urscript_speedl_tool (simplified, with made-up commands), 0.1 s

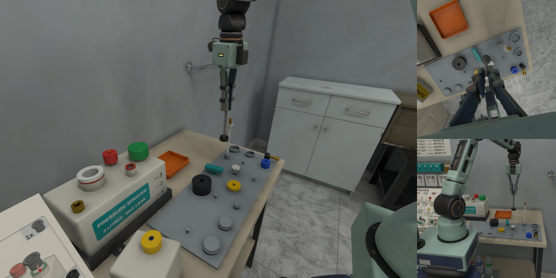R 65 209 625, 1 100 1, 60 -1 80, 9. Base. Camera 1232, 2 47 88, 100 -3 0

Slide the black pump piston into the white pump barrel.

speedl(in_tool([0.070, -0.252, -0.069, -0.02, -0.04, -0.12]), a=5)
rq_move(255)
set_base([0.000, 0.000, 0.00])
